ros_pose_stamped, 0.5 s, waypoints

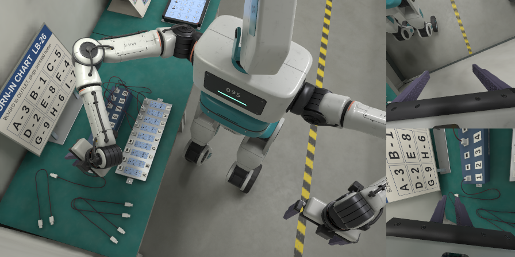R 539 -385 162, 16 -68 -71, 10 73 -68, 25. L 362 376 259, 0 0 -100, 0 100 0, 128. Base. Camera 646 137 1183, -37 -20 -91, -51 86 2
right_pose: {position: {x: 0.5386, y: -0.3848, z: 0.1620}, orientation: {x: 0.017, y: 0.926, z: -0.366, w: 0.092}}
right_gripper: {position: 0.0249}
left_pose: {position: {x: 0.3625, y: 0.3761, z: 0.2594}, orientation: {x: 0.000, y: 1.000, z: 0.000, w: 0.000}}
left_gripper: {position: 0.1280}
base: {forward: 0.0000, left: 0.0000, turn_left: 0.000}

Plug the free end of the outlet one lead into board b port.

right_pose: {position: {x: 0.5764, y: -0.4025, z: 0.1346}, orientation: {x: -0.297, y: 0.877, z: -0.376, w: -0.041}}
left_pose: {position: {x: 0.3625, y: 0.3761, z: 0.2592}, orientation: {x: 0.000, y: 1.000, z: 0.000, w: 0.000}}
